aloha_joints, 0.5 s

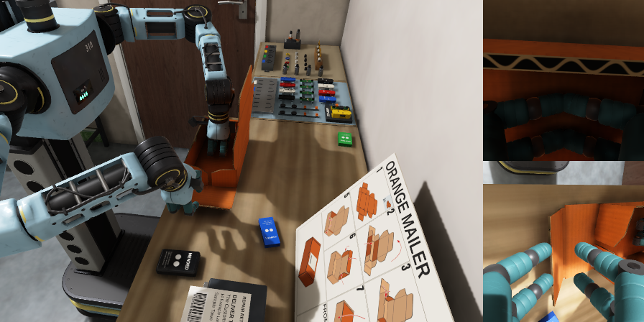R joints 53 70 -54 116 101 -76 -49, 420 -207 87, 1 47 -88, 3 88 47, 22, tips 19 -19 131, 19 19 131, -19 19 131, -19 -19 131. L joints 88 27 -106 98 88 -74 -17, 436 66 -9, -3 0 -100, -1 100 0, 0, tips 19 5 106, 19 -5 106, -19 -4 105, -19 5 105. Torso joints 645. Base. Camera 613 -686 634, -11 74 -66, 99 14 0
[1.544, 0.471, -1.849, 1.718, 1.528, -1.293, -0.305, 0.00, 0.019, 0.005, 0.106, 0.019, -0.005, 0.106, -0.019, -0.004, 0.105, -0.019, 0.005, 0.105, 0.928, 1.230, -0.949, 2.020, 1.755, -1.335, -0.852, 0.20, 0.019, -0.019, 0.131, 0.019, 0.019, 0.131, -0.019, 0.019, 0.131, -0.019, -0.019, 0.131, 0.645, 0.000, 0.000, 0.000]

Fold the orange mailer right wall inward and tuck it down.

[1.527, 0.465, -1.858, 1.696, 1.528, -1.284, -0.320, 0.00, 0.019, -0.006, 0.098, 0.019, 0.013, 0.091, -0.019, 0.013, 0.092, -0.019, -0.012, 0.092, 0.785, 1.276, -0.945, 1.944, 1.909, -1.155, -1.078, 0.16, 0.019, -0.016, 0.131, 0.019, 0.016, 0.131, -0.019, 0.015, 0.131, -0.019, -0.016, 0.131, 0.644, 0.000, 0.000, 0.000]
